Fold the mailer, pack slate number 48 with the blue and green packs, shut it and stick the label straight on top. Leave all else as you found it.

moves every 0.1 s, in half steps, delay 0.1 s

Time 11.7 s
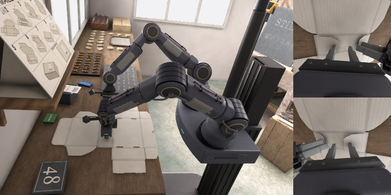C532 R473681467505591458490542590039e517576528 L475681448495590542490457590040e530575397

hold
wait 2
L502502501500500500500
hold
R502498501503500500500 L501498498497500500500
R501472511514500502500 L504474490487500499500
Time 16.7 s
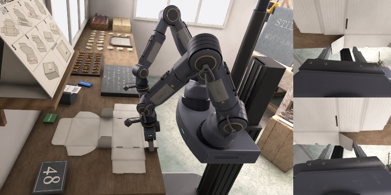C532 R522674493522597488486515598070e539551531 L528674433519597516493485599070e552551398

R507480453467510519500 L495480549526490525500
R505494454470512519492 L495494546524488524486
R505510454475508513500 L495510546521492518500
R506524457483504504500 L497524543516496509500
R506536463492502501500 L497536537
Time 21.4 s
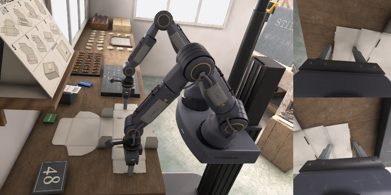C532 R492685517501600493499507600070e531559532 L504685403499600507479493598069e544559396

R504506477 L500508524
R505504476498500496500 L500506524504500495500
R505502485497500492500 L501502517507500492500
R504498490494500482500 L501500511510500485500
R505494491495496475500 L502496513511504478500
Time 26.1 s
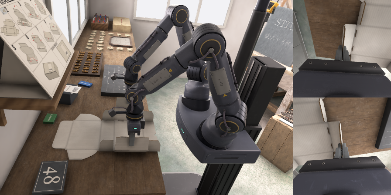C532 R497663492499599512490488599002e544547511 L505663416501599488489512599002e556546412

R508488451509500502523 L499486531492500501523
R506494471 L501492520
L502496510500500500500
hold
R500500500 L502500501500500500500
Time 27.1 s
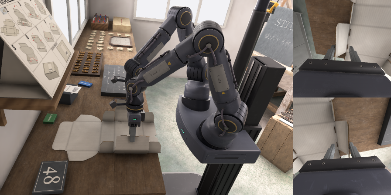C532 R498659485499599514490486599050e546546510 L505659419501599486489514598050e558544412

R497454524476496497530 L506454478524504503520
R496462499486484498500 L512462508513516501500
R490478475496470499500 L519478535503530500500
R486492461500462500500 L523494552499538502500
R486496458500462500500 L525502554499540502500
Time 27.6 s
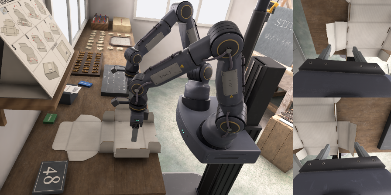C532 R497652486500600500478500598080e549544519 L507652419500600500500500600070e565542405

R487500460500462500500 L526510552499540502500
R486506461500462500500 L526516549499540502500
R485512463500462500500 L525524548499540502500
R485518466500460500500 L524528545497540500500
R487522470500462500500 L523530541497538500500
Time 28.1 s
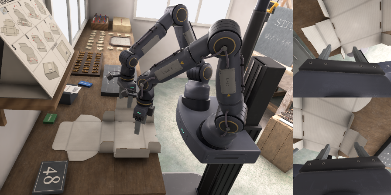C532 R492653475500600500445500584080e542548514 L514655433498600499537502593070e565541408

R487526470499462502500 L523534541499540502500
R487528473499462502500 L524536539499540502500
R488530474500462500500 L524534539499540502500
R487532475500462500500 L524534539499540502500
R487534478500462500500 L523534541499540502500
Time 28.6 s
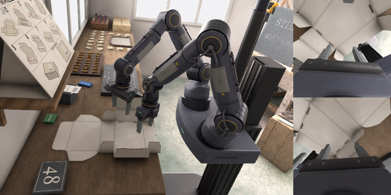C532 R488660468500600500420500560080e535554510 L519664443496600498568504574070e559544414

R487534478499460502500 L524536542499538502500
R487534478499460502500 L524534542499538502500
R486534480500462500500 L526532541499540502500
R486534483500464500500 L524532539499540502500
R488536484500462500500 L523532541500538500500
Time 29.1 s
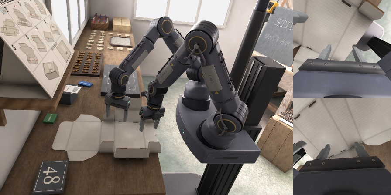C532 R484670461501600500403500524080e525565506 L526675455494600498591506541070e552548426

R488536484499462502500 L521528540500536500500
R488538484499462502500 L515518526499524502500
R489534488500464500500
R494520492500478500500
R498506496
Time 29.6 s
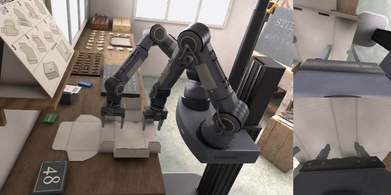C532 R480679458501600500400501493080e520572505 L529680462493600498598507520070e550551432

hold
R502498501
hold
hold
R504514501 L504516498
R504530501 L504534498
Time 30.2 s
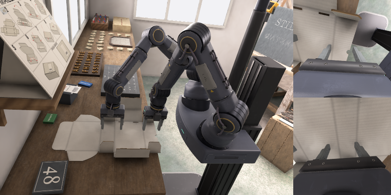C532 R480680457500600500401500490080e520573504 L529680462493600498598507521070e550551432

R504532501 L501536498
R503524500 L497522500
R503518500 L489510498
R503520500 L481502497
R503522500 L484500497504500501500
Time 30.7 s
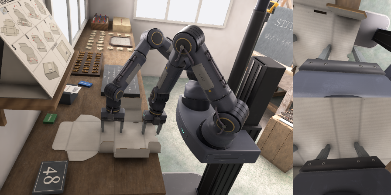C532 R480686457500600500400500490080e518576503 L529686461493600498598507521070e546555436

L486498498509500502500
L490496499517502504500
L490494499526504507500
L490492502529510506500
L489490504526518507500
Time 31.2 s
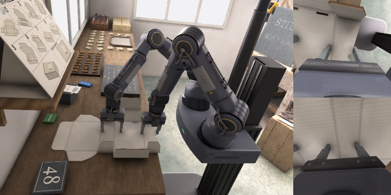C532 R480686457500600500400500490080e518576503 L528686461492599510598506519071e545555430

L488486505522518506500
L487480502515516505500
L483468501503508503500
L477456499496502502500
L472454499493500502500
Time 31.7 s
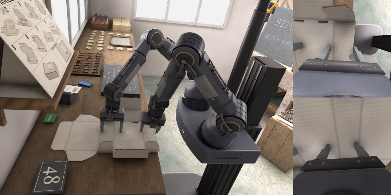C532 R479686457500600500400500490080e518576503 L527682462493596526600506507071e542556414

L467460498495500503500
L463468497495498503500
L464472495497494503500
L479472497499494504500
L498474499499496504500
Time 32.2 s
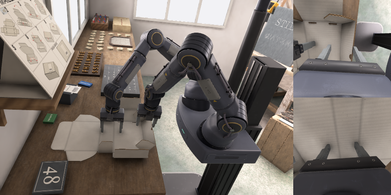C532 R479686457500600500400500490080e518576503 L520673461493598521600505508071e546554406

L524490503
L539510504500498500500
L543528506
L539538504
L524546503
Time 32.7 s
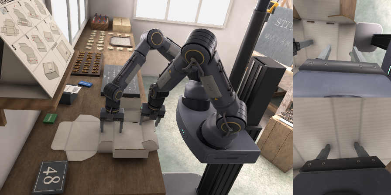C532 R479686457500600500400500490080e518576503 L527674462492598520599506510070e548551413

L507548501
L491528498
L479504497
L471486496
L469482497500500500460
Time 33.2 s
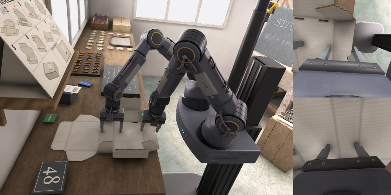C532 R479686457500600500400500490080e518576503 L526681462492598520599506510070e544555416

L467480495501500496460
L466484497501500490460
L471494496501498493500
L483502498502498501460
L489504498502500504460
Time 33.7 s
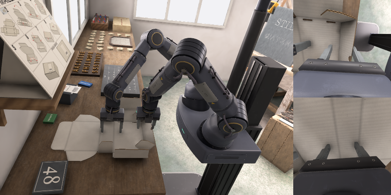C532 R479686457500600500400500490080e518576503 L521677461500598520599498510056e541558405

L496500499500500503460
hold
hold
hold
hold
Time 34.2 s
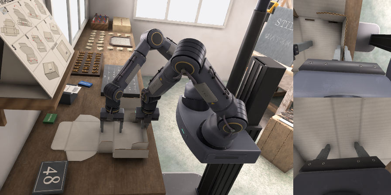C532 R479686457500600500400500490080e518576503 L519678461497598521599500511003e541558406

hold
hold
hold
R490492515500498500496 L503504500
R470466532 L502508501
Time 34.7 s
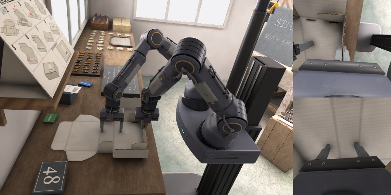C532 R479685458500600500401500490080e518576504 L519678461497598521599501510002e542558406

R460462561 L502510501
R469478579
R480492584
R492496564
R511496536 L503510500
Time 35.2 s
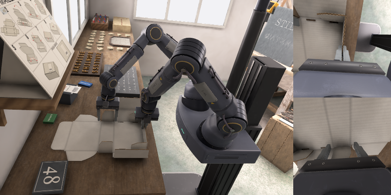C532 R472680475500600499401500489076e518573516 L519678461497598521599501510002e542558406

R524492515
R526486504
R523478501
R527476502
R533474502
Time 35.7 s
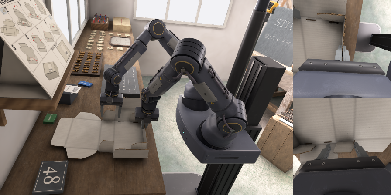C532 R476676478499600499401499490077e521568519 L520678461498598521600500510002e542558406

R538476502501500496500
R543476503502500491500
R550480504502500489500
R554488505502500486500
R554494505502500486500
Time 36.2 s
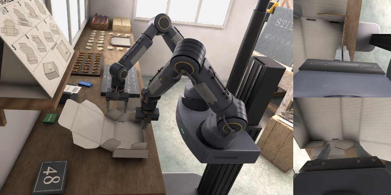C532 R484669478501600500401501490077e526562521 L520678461498598521600500509002e541558405

R554500505502500486500
R554508505
R556512506
R553514506
R546512505 L497508500
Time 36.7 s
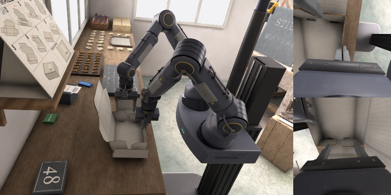C532 R496668479506600500401506489076e531557523 L520678461498598521600500509002e541558405

R530512502500500503500 L499502502
R514514499499500513500 L499496502500498500525
R507512498499500510500
hold
L500496500
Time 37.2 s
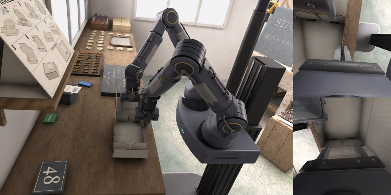C532 R500670480500600500401500489076e534554522 L520677461498598521600500510022e541558405

hold
R506506500500500500500
L503494500
L502462494
L503430487500498500500
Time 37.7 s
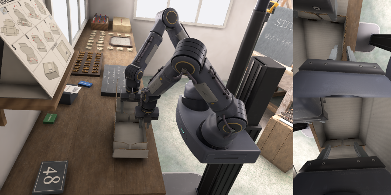C532 R500670480500600500401500489076e534554522 L520676461498598521600500510027e542558405

L498428469504484498500
L491446452507470495500
L487460439509462492500
L485466434511462494534
L484470433511462494500
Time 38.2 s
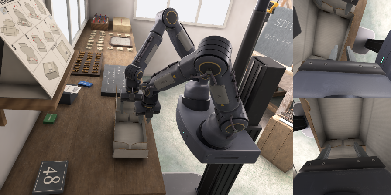C532 R500670480500600500401500489076e534554522 L518661450497597526595495531027e555551392

L484472433510462495500
L485474432508462494500
L487474433508462494500
L485474432510462495500
L487476430511462494500
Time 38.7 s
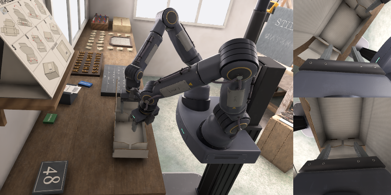C532 R500670480500600500401500489076e534554522 L513653430490594533575485564061e571548381

L487478430509462492500
L487480430508462494500
L487486430510462495500
L488492429510462495500
L485502429508462494500
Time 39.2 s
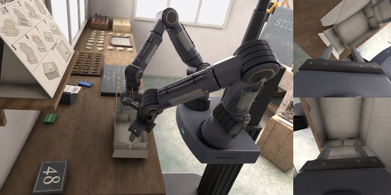C532 R500670480500600500401500489076e534554522 L509648412484592537550475583061e578547378

L484514430508462494500
L484524430510462495500
L484530436510462495500
L485538442510462495500
L483544446508462494500e481532467
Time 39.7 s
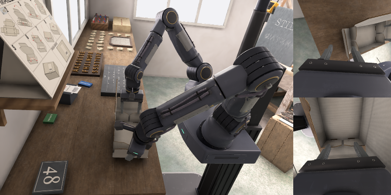C532 R500670480500600500401500489076e534554522 L504655393475589538514465593061e577551372

L485552466508464494500e477534469
L489554485510466495500e472530478
L494536498505478497500e479518490
hold
hold
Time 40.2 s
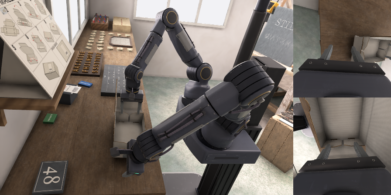C532 R500670480500600500401500489076e534554522 L501666388470588537491459591061e572557367

hold
hold
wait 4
L499514526514498502500
L496528550527498502500
L496530565531500503500
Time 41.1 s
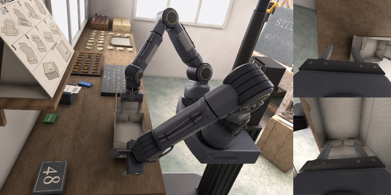C532 R500670480500600500401500489076e534554522 L501668391469585542491453588061e572558366

L495520570533500505500
L494510574532496509500
L493502576531492513500
L494492571519490514500
L495486564507488514500
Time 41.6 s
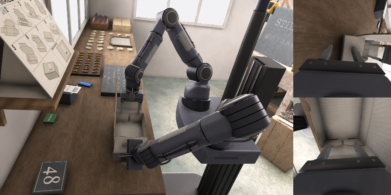C532 R500670479500600500401500489076e534554522 L499671409461568563492430571061e571573354

L497484558498488514500
L498486554497488513500
L498488551492488512500
L496488550487488512486
L498498530477490512500
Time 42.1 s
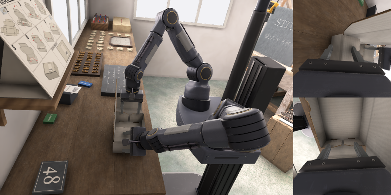C532 R500670479500600500401500489076e534554522 L497668425446564554492432573061e571580350

L501510508468490509500
L502514501465492507500
L502514504462494504500
L500518506464494505500
L499522504468496507496
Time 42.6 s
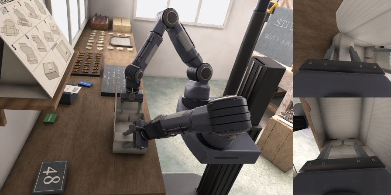C532 R500670479500600500401500489076e534554522 L497670427438572531491454588047e562575357

L502524501472498505500
L501522498473498500488
L503522497473500498500
L503524497473500495490e457500540
L504520490473500495490
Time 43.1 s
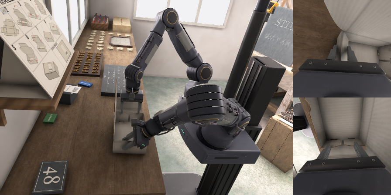C532 R500670479500600500401500489076e534554522 L497676426436576511490478597026e550574367

L504516490474500496490
L503512487474500496493
L504508490480498496492
hold
hold
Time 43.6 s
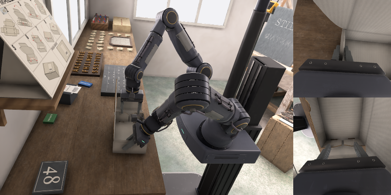C532 R500670480500600500401500490075e534554522 L497678425438578495490499600014e542573377

hold
L500502494498500499500
hold
L501504496498498499497
L501514496
